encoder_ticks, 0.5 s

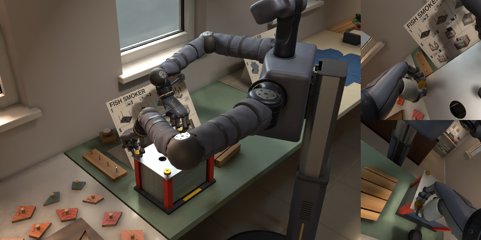R joints 89 12 -99 84 127 -76 -87, 411 43 185, 0 -1 -100, -88 48 0, 18, tips 15 30 124, 24 64 125, 6 63 125, -10 40 63, -21 39 56. L joints 96 68 -109 119 65 -46 35, 502 242 183, -1 1 -100, -90 44 1, 17, tips 15 -30 124, 24 -62 126, 6 -63 125, -9 -40 62, -21 -39 56. Torso joints 761. Base. Camera -74 1307 1062, 30 -79 -53, -94 -35 -1
3061,2190,916,3009,3498,1180,1056,18,15,30,124,24,64,125,6,63,125,-10,40,63,-21,39,56,3143,2817,806,3401,2789,1530,2450,17,15,-30,124,24,-62,126,6,-63,125,-9,-40,62,-21,-39,56,761,0,0,2048

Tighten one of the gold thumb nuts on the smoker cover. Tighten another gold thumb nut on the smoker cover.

3125,2310,835,3204,3405,1519,1497,3,17,42,120,23,58,124,6,56,123,-9,41,57,-21,40,52,3081,2796,886,3234,3296,1509,1617,2,16,-43,120,22,-53,123,6,-56,123,-9,-41,57,-21,-41,52,761,0,0,2048
